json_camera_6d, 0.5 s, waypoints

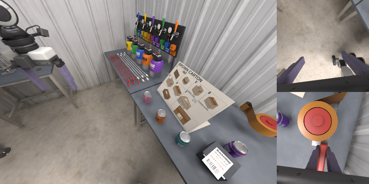R 735 216 452, -10 58 81, 83 -40 38, 22. L -361 -23 418, 0 70 72, 100 0 0, 128. Base. Head 0 46. Camera 1365, 0 -70 -72
{"right": {"position": [0.735, 0.216, 0.452], "rotation": [-0.543, -0.712, 0.445, 0.834, -0.396, 0.383], "gripper": 0.022}, "left": {"position": [-0.361, -0.023, 0.418], "rotation": [-0.003, -0.716, 0.698, 1.000, -0.002, 0.002], "gripper": 0.128}, "base": [0.000, 0.000, 0.000], "head": [-0.001, 0.798]}

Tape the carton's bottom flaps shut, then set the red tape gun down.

{"right": {"position": [0.741, 0.281, 0.511], "rotation": [-0.535, -0.720, 0.442, 0.839, -0.389, 0.381], "gripper": 0.000}, "left": {"position": [-0.361, -0.023, 0.418], "rotation": [-0.003, -0.716, 0.698, 1.000, -0.002, 0.002], "gripper": 0.128}, "base": [0.000, 0.000, 0.000], "head": [0.000, 0.798]}
